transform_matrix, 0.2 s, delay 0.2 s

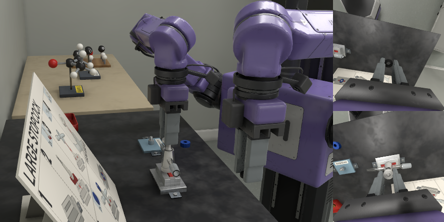R 474 -36 115, 0 -1 -100, 47 88 0, 26. L 556 221 161, 0 0 -100, 48 88 0, 23. Base. Camera 1044 522 444, -67 -67 -32, -71 70 3
right matrix: -0.880 0.474 0.002 0.474 0.474 0.880 -0.006 -0.036 -0.004 -0.004 -1.000 0.115; gripper: 0.026
left matrix: -0.879 0.476 -0.002 0.556 0.476 0.879 0.001 0.221 0.002 0.000 -1.000 0.161; gripper: 0.023
base: 0.000 0.000 0.000

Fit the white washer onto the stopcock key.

right matrix: -0.880 0.474 0.002 0.474 0.474 0.880 -0.005 -0.037 -0.004 -0.004 -1.000 0.104; gripper: 0.021
left gripper: 0.017
